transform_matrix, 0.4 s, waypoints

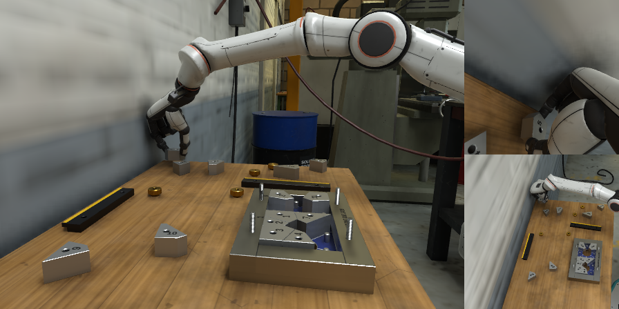R 855 -367 48, -10 -33 -94, 95 -32 2, 23, tips 22 35 176, 22 96 177, 9 64 89, -15 60 80, -31 60 72. Base. Camera 520 618 243, 16 -97 -20, -99 -16 1
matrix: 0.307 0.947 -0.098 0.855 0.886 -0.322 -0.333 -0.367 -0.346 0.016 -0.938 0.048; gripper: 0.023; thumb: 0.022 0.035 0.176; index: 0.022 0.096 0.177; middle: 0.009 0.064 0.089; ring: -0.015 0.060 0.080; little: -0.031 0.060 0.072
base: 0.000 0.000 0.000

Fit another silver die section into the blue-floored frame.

matrix: 0.399 0.908 -0.129 0.826 0.850 -0.420 -0.319 -0.325 -0.344 0.017 -0.939 0.110; gripper: 0.008; thumb: 0.024 0.058 0.170; index: 0.025 0.074 0.171; middle: 0.009 0.063 0.089; ring: -0.015 0.060 0.079
